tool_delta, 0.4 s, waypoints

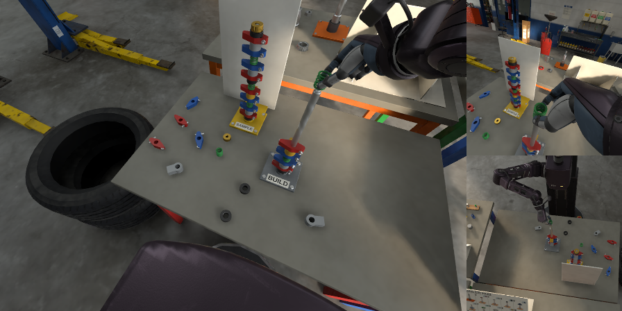R 168 235 311, -46 87 20, 40 0 92, 10, tips 13 22 104, 13 51 105, 6 38 52, -8 36 47, -18 35 43. Base. Head 24 59. Camera 1335, 0 85 52, 100 0 0

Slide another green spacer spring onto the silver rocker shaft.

R437500609500500501490t503522492i504479491m500500500r500499501l500500500
